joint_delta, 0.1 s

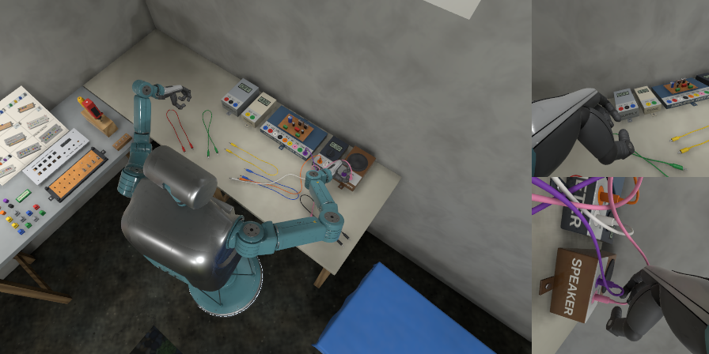R joints 71 52 -98 88 -5 -71 47, 592 -457 116, 24 -85 -47, 97 20 14, 10, tips 18 29 107, 18 65 108, 6 44 76. L joints 41 33 13 94 58 -100 13, 523 355 265, -1 -50 -87, -100 2 0, 9, tips 17 -30 106, 18 -64 108, 6 -43 74. Torso joints 374. Base. Camera -187 -461 1527, 38 22 -90, 45 -89 -3

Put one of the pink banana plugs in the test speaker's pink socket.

R505491499528506464493501t500500500i500500500m500500499 L499500500500500501499501t500500500i500500500m500500500 B500500500
